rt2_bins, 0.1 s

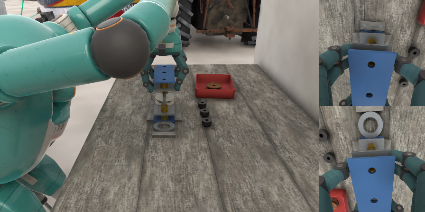R 451 -45 108, -1 1 -100, -100 -1 1, 52, tips 0 -35 145, 12 35 146, -12 35 146. L 450 70 107, -1 0 -100, 100 3 -1, 52, tips 0 35 145, 12 -35 147, -12 -35 147. Base. Camera 476 -784 385, -5 91 -42, 100 4 -2

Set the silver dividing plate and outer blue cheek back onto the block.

0 128 128 126 128 128 128 180 128 128 128 128 128 128 128 128 128 128 128 126 128 128 128 180 128 128 128 128 128 128 128 128 128 128 128 128
